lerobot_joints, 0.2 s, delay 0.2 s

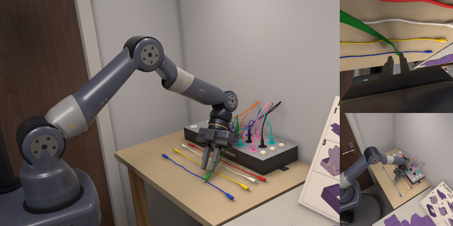R joints -4 66 57 -17 93 -22, 528 -28 37, -53 -33 -78, 52 -85 1, 19. Torso joints 535. Base. Camera 61 -956 554, 34 89 -30, 91 -39 -11
{"j1.pos": -4.4, "j2.pos": 65.8, "j3.pos": 56.6, "j4.pos": -16.9, "j5.pos": 93.0, "j6.pos": -22.2, "grip.pos": 17, "t1.pos": 535.1, "forward.pos": 0.0, "left.pos": 0.0, "turn_left.pos": 0.0}

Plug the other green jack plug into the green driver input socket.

{"j1.pos": -3.7, "j2.pos": 65.1, "j3.pos": 58.8, "j4.pos": -17.9, "j5.pos": 91.2, "j6.pos": -23.2, "grip.pos": 15, "t1.pos": 535.1, "forward.pos": 0.1, "left.pos": 0.0, "turn_left.pos": 0.0}
